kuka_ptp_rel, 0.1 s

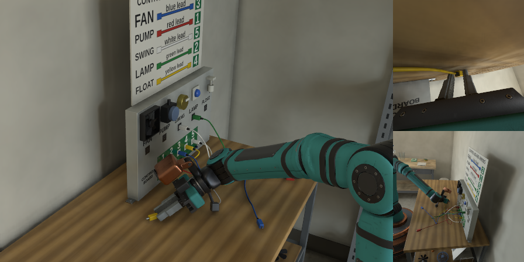R joints 16 4 116 64 65 -111, 710 1 15, 39 74 -55, -88 47 0, 21. Base. Camera -67 721 778, 61 -67 -43, -72 -69 4

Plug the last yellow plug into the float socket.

PTP_REL {A1 -0.10, A2 0.02, A3 -0.06, A4 0.02, A5 -0.06, A6 0.08}
GRIP(27.3)
